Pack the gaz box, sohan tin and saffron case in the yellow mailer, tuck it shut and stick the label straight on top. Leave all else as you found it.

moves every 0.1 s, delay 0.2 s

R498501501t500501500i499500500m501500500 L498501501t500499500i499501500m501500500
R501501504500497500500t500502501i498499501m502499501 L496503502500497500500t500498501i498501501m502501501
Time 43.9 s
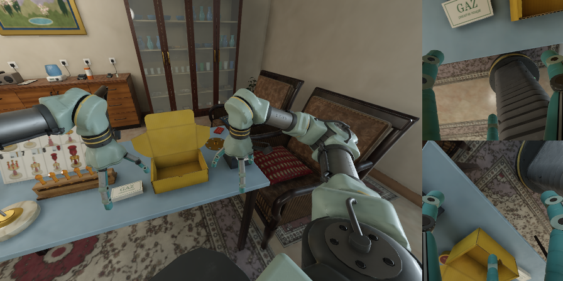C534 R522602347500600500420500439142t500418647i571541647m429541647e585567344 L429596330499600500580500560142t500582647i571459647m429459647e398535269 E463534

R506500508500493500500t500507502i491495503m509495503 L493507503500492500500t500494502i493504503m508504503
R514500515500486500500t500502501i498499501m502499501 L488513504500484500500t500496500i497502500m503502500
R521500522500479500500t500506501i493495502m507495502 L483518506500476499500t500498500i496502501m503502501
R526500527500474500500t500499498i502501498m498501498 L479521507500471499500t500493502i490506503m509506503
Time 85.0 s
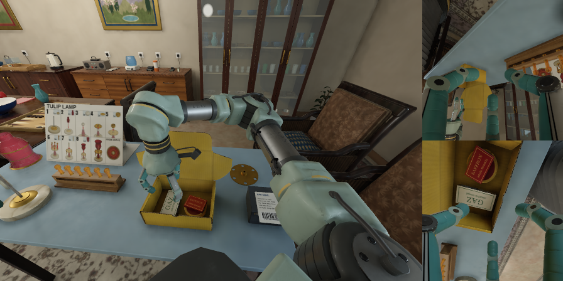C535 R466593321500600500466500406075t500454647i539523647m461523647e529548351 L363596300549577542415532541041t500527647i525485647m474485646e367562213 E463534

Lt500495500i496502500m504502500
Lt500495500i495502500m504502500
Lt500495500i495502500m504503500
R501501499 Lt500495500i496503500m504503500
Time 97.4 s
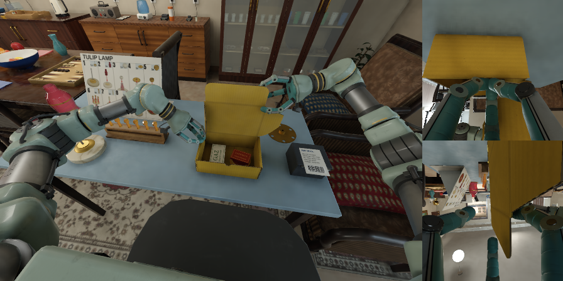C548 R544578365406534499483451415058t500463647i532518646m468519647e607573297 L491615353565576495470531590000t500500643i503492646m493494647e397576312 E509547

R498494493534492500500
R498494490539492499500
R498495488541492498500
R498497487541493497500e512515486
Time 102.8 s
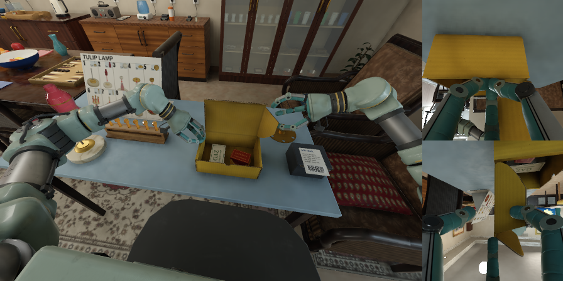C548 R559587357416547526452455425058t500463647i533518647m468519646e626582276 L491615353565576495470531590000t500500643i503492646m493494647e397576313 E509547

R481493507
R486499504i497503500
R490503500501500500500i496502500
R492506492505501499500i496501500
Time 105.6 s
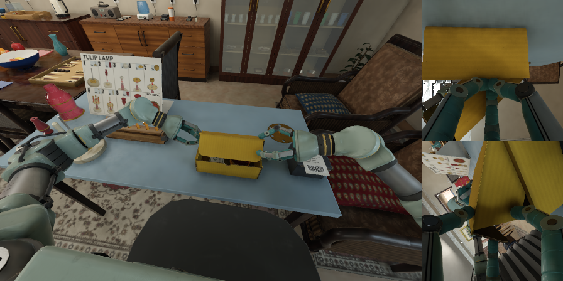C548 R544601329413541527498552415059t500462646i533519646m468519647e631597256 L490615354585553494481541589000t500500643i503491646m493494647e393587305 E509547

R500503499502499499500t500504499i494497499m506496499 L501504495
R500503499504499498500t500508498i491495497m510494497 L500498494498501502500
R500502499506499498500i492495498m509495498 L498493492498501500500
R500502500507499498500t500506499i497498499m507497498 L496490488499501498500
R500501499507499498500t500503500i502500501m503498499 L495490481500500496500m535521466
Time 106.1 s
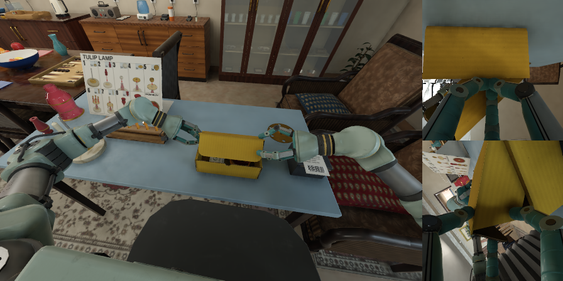C548 R544601329413541527499553415055t500462646i529517646m470517646e631597255 L490615353584554493481541589000t500501644i503492647m493495647e392586305 E509547

R500501500506499498500t500502500i504501502m502498500 L496495476500500496500
R500500500506499498500t500501500i504501502m501499500 L499501473499500496500
R500501501506498498500i503501501m501500500 L502507476
R500501501507498498500t500499500m501500500 L503513484
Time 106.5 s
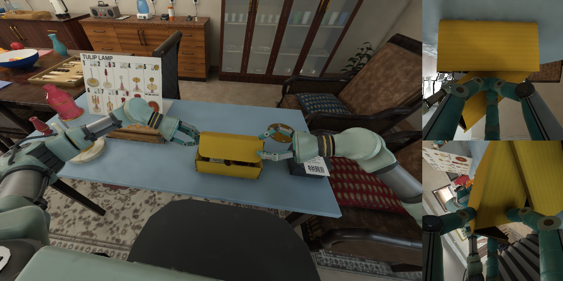C548 R544601329414541529502560420052t500464646i528516646m471516646e631597254 L488612347586551492483543589000t500501644i503492647m493495647e387586300 E509547

R500502501506499498500m501500500 L503518491
R500503502505500498500m501501500 L502521496t500477483i469524469m532519470
R501505503504501495500i502501500m499502500 L501518498t500483488i475520477m526516478
R501507506503502491500m499503500 L500518498t500476481i467525464m534521466
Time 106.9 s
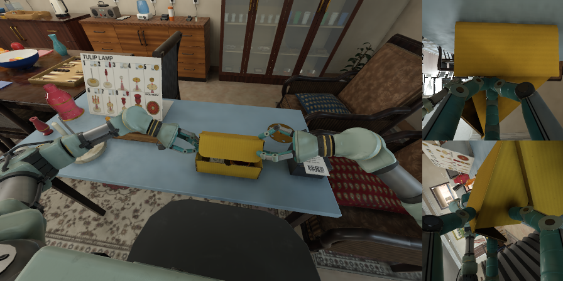C548 R544601329414541530504565425055t500464646i531517646m469516646e631597254 L489615342587548492484544588000t500501644i503492647m493495647e386589298 E509547

R502509508501504488500 Lt500477482
R501510509499505486500
R501510507497505486500m503502500 Li467527465m535522466
R501509506496505486500m504502500
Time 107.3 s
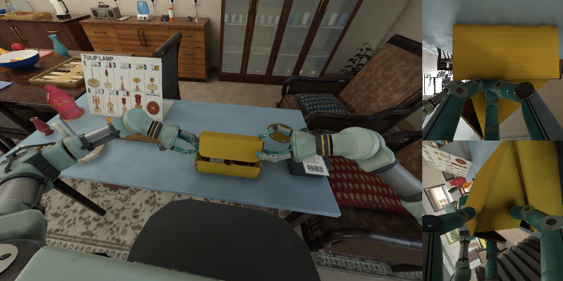C548 R545603332418546533508567426059t500464646i532518646m465518646e631595257 L489616343588548493484543589000t500499643i502490647m493494647e387589299 E509547

R501509504498504487500m506501500 Lt500478484
R500509502501504489500m507501500
R499510499504503491500m508500500
R499510497506503492500m509499499 Li467528464
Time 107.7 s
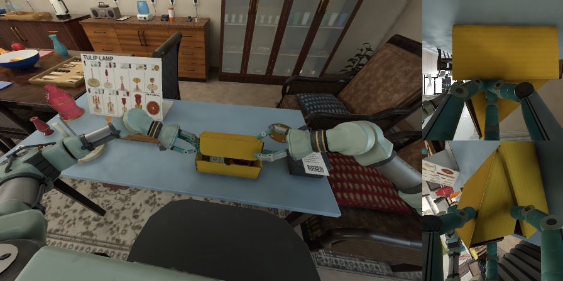C548 R546606334429561536515563423061t500463646i532518646m463520647e631590262 L489616343588547493484543589000t500498642i502490647m493494647e387589299 E509547

R499510496507502493500m509498499
R499510497508502494500t500500501m509498499
R500510497508501495500m509497499
R500511497508501496500m509497499
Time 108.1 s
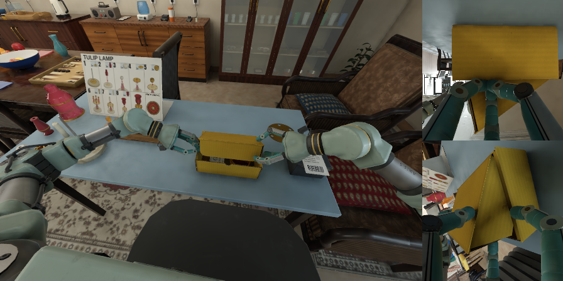C548 R546609333436564542519566427061t500463646i532518646m465521647e632590261 L489616343588547493484543589000t500498642i502490647m493494647e387589299 E509547

R500511497509501496500m509497499
R499511497509501497500t500503499m509497498
R499508495501501498500m510497498 L500512496
R499504491486501499500t500505499m510497498 L499505496
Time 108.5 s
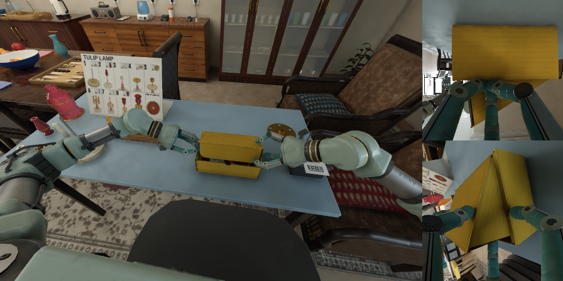C548 R546611332439562549521572434062t500460647i532518646m466520647e633592258 L489616343588547493484543589000t500498643i502490647m493494647e387589299 E509547

R498500489473502499500 L497498496t500478483
R498497488468503497500t500509499m507497499 L493490497
R497497489469504494500t500510498m505495499 L486481499500500502500
R497498490471505491500t500511498 L480470502501500503500t500478484i469526468m533520469
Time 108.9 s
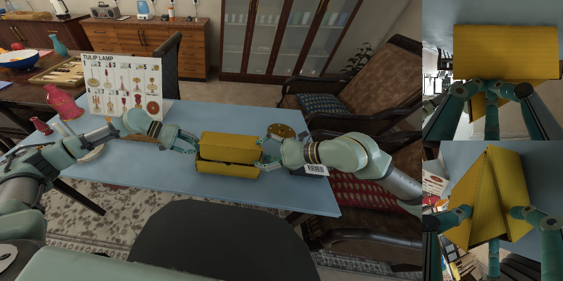C548 R546612330440567543520565427061t500457647i532518646m471520646e632590260 L489616342587548492484544589000t500499643i502490647m493494647e386589298 E509547

R496501490475506490500t500510498m501496499 L477465503501500506500t500477483i469526467m534521468
R497506492480506490500m499497500 L477462506501500509500t500476481i467527464m536521465
R498511493487504492500m495501501 L481463509501500511500
R499515494m494503501 L487465512501500511500
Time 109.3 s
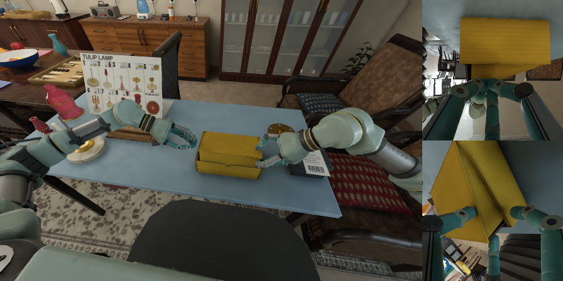C548 R545611325449584519519533407052t500465646i532518646m475516645e627582273 L482606342585552492482543589000t500500644i502491647m492495647e382580297 E509547

R499516495t500503500m495503501 L494470514501500511500
R500515496t500502500 L500476514501500510500t500478483i470525468m533519469
R500513498t500501500 L503482512501500509500t500484488i476521477m527516478
R500510499t500500501 L503489508500500507500t500490493i483517485m520511486
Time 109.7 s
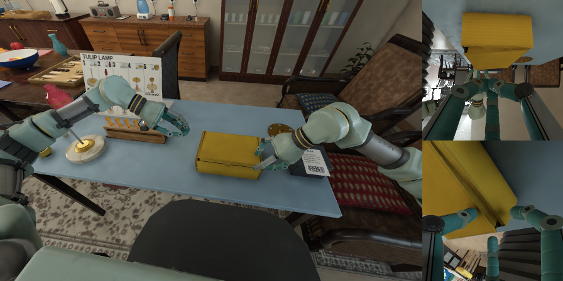C548 R545615324455588513518524405055t500467646i532518646m469518647e626583275 L478595347578562493477539589000t500500644i502491647m492495647e384572302 E509547

R500508499t500499500 L502494504t500496496i490512492m512506492
Lt500501500i498506498m504501498
Rt500498500 Lt500501500
Rt500498501
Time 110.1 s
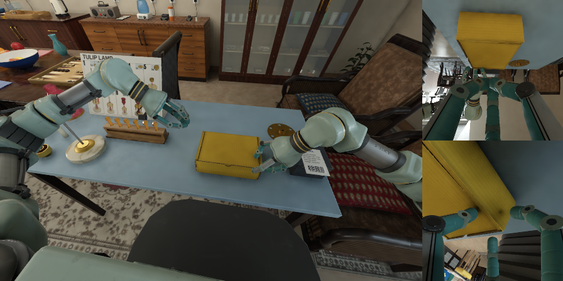C548 R545618324454588514518525405056t500466646i532518646m468518647e626584275 L478591350573568493474537589000t500503644i503492647m491496647e387568306 E509547

Rt500497501 Lt500499499
hold
Rt500496502
Rt500496502e500491504
Rt500495502e504481504
Re506472505
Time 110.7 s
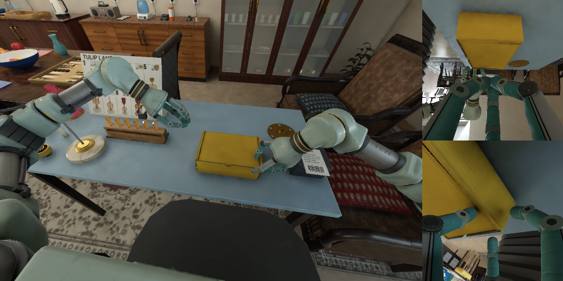C548 R545618324454588514518525405056t500466646i532518646m468518647e626584274 L478591350573568493474537589000t500505645i504493647m491496647e387568306 E509547

Rt500495502e505469506 Li496504497
Rt500494502e504468506
Re503468506
Re502468506
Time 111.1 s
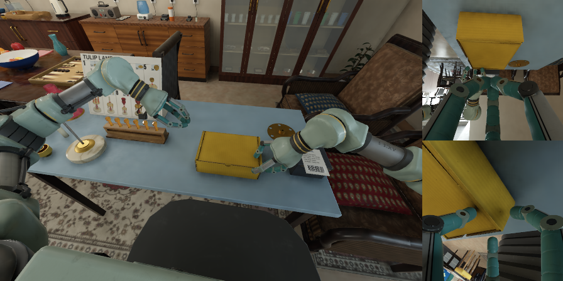C548 R545618324454588514518525405057t500465646i532518646m468518647e629574275 L478591350573568493474537589000t500505645i504493647m491496647e387568306 E509547

Rt500494502e500467507
R499504500t500500501i497499500m503498500e500469506
R500496500t500511500i490495500m510494500e499473505
R502486500t500512500i490494500m511494500e499478503
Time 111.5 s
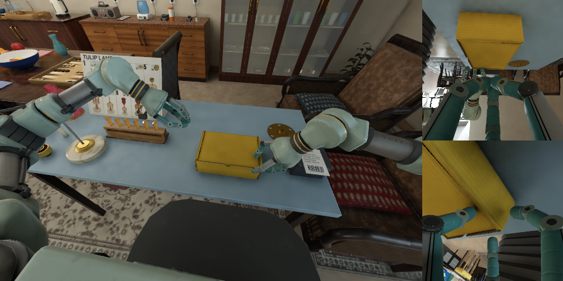C548 R545618324454588514518525405057t500464646i532518646m468518647e630566276 L478591350573568493474537589000t500505645i504493647m491496647e387568306 E509547

R504469499t500513500i490494500m511494500e502477500 Lt500499499
R505454498500499501500t500503499i497498499m504498499e503474496
R496452494503493505500t500512495i485491493m515491493e505480494
R483459491507486511500t500504500i496498500m503498500e504493495 Li497504498
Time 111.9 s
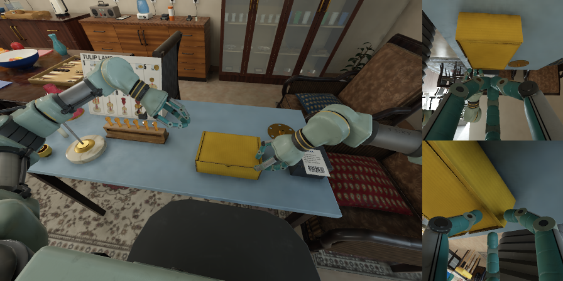C548 R546612323455588513518524405032t500477647i522512647m480512647e631556275 L478591350573568493474537589000t500505645i504493647m491496647e387568305 E509547

R472471489511480517500e503507496
R466480488513477521500t500500501i499500500m501499500
R463484488515477524500t500513494i485491492m516491491
R463482487516479526500t500499500i501500501m498501501
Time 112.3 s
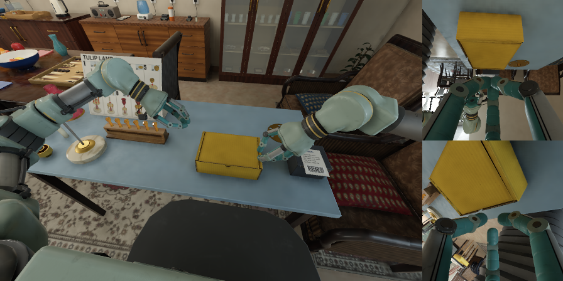C548 R541600321445582512527532409020t500482646i516509645m485508646e632555274 L478592350573568493474537589000t500505644i504493647m491496647e387569305 E509547

R465478488518482527500
R468474489519485529500
R472469492520490530500 Lm506502498
R476465496520494531500
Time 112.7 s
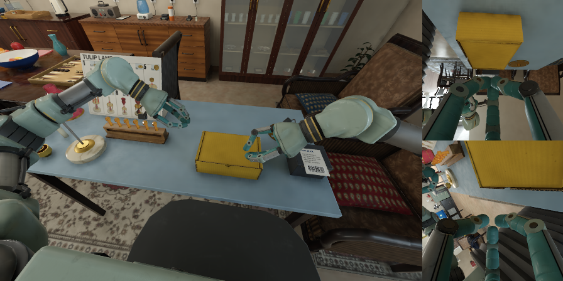C548 R527591317419558508535559427018t500482646i515508646m486508646e632566272 L478591350573568493474537589000t500505644i504493647m491496647e387568305 E509547

R482462501520499531500
R488461505520504531500
R496461511519509529500 Lm505501497
R503463516518514528500
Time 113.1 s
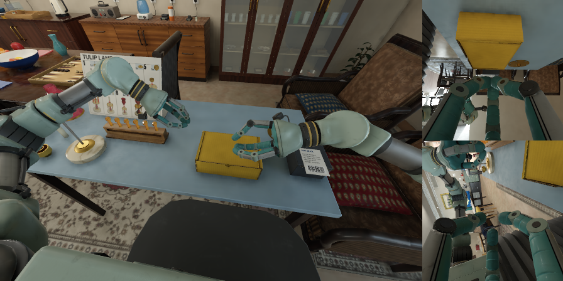C548 R518578316404525512515583446022t500481646i516509646m484509647e631580269 L478591350573568493474537589000t500506645i505494647m491496648e387568305 E509547

R512468523517520525500
R519474528515525523500
R527482532513529518500
R533489534510532514500e513480492
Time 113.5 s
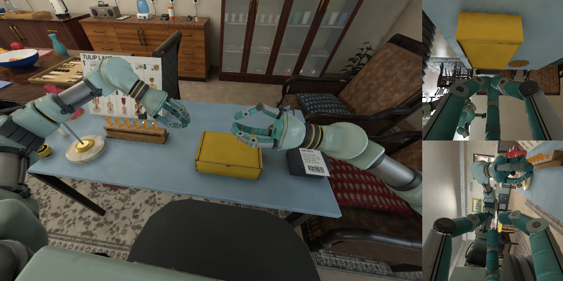C548 R520565323405491530480592465022t500481646i516509646m484509647e629592264 L478591350573568493474537589000t500506645i505494647m491496647e387568305 E509547

R539499534507534509500e518463496
R544509534504536504500e515464498
R548521533500537499500e511474497
R550529530497537494500e507483497
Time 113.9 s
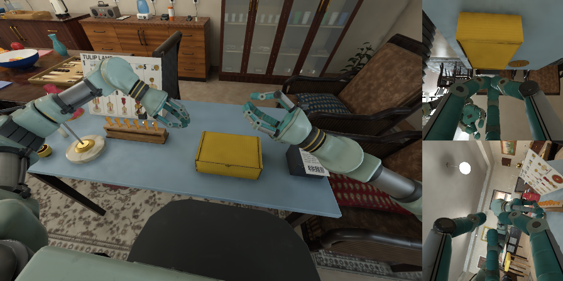C548 R531561335424473559458590487022t500481646i516509646m483509647e634584261 L478591350573568493474537589000t500506645i505494647m491496647e387568305 E509547

R550537524493535490500e505487497
R550543519491534486500 Lm506502498
R548547513489531483500
R547550507487529480500 Li496504497
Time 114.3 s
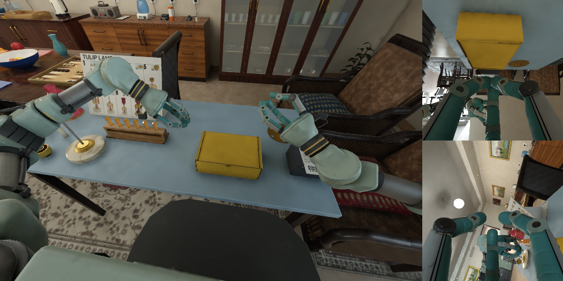C548 R548570346452479585461592501022t500481646i517509646m483509647e636579259 L478591350573568493474537589000t500506645i505494647m491496647e387568305 E509547

R545552500485526478500
R543552494483523477500
R536546491484518479500
R528536492487514483500
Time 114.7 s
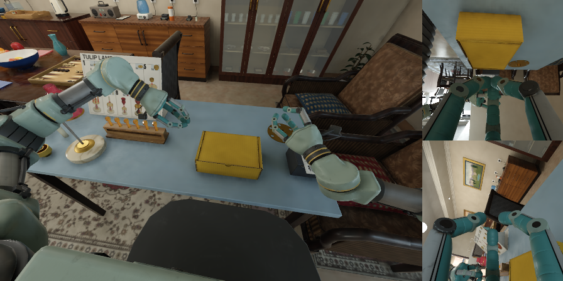C548 R562585349477498597480598498022t500481646i517509646m483509647e637579258 L478591350573568493474537589000t500506645i505494647m492496648e387568305 E509547

R517523494491508489500 Lt500498500
hold
hold
R501501499500501499500 Lt500498499
